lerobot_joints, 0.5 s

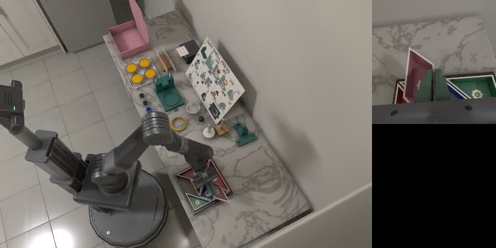R joints -16 46 94 102 -46 132, 572 -1 103, 51 -59 -63, -79 -61 -7, 4. Torso joints 480. Base. Camera 524 -374 1549, -9 45 -89, 99 14 -2
{"j1.pos": -16.1, "j2.pos": 46.1, "j3.pos": 94.3, "j4.pos": 102.1, "j5.pos": -46.2, "j6.pos": 132.2, "grip.pos": 4, "t1.pos": 480.3, "forward.pos": 0.0, "left.pos": 0.0, "turn_left.pos": 0.0}

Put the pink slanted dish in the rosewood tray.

{"j1.pos": -26.8, "j2.pos": 43.6, "j3.pos": 108.8, "j4.pos": 100.1, "j5.pos": -53.4, "j6.pos": 150.4, "grip.pos": 0, "t1.pos": 480.2, "forward.pos": 0.0, "left.pos": -0.1, "turn_left.pos": 0.0}
